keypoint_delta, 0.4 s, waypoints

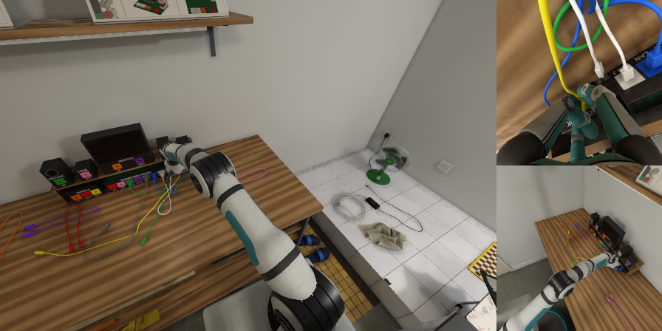R -381 742 749, -19 89 41, -38 -45 81, 22, tips 0 28 98, 8 -3 146, 9 10 147, -13 10 148, -11 -3 148. Base. Camera 783, 0 68 73, 100 0 0

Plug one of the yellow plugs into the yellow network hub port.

R500499505494494509505508485t500500501i491505494m491497496r509495496l507508495 B500500500
